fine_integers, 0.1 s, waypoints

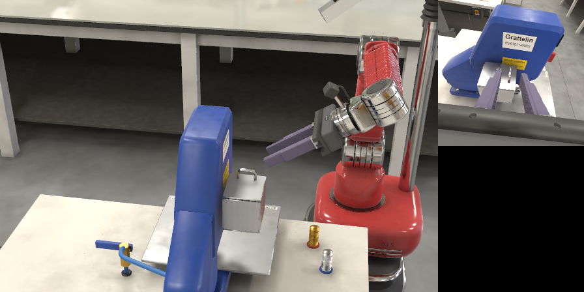R 579 -229 359, 1 -84 -54, -100 0 -1, 38. Camera 1869 -112 1135, -85 -16 -50, -18 98 0
57939,-22900,35868,16218,-16200,8876,3844

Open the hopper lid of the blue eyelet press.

57856,-23365,35503,15924,-15882,9144,3844
